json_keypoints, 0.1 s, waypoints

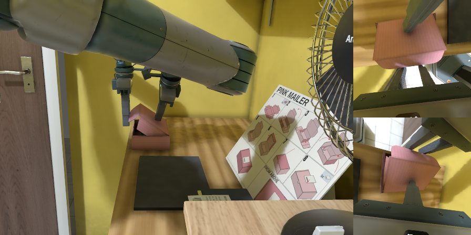R 708 85 98, 20 45 -87, 64 61 47, 0. L 628 174 79, 2 -3 -100, -70 -72 0, 41. Base. Camera -41 -614 416, 74 60 -30, 64 -77 5
{"right": {"points": [683.8, 30.8, 202.3, 701.9, 78.8, 93.4, 714.7, 91.0, 102.7]}, "left": {"points": [624.9, 176.8, 198.8, 606.3, 151.7, 79.0, 649.1, 195.6, 78.8]}, "base": [0.0, 0.0, 0.000]}

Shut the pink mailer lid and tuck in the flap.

{"right": {"points": [682.2, 33.5, 197.9, 699.7, 81.3, 88.8, 712.5, 93.6, 98.1]}, "left": {"points": [621.6, 180.0, 184.5, 620.4, 138.5, 67.9, 663.2, 182.3, 67.9]}, "base": [-0.1, 0.5, 0.000]}
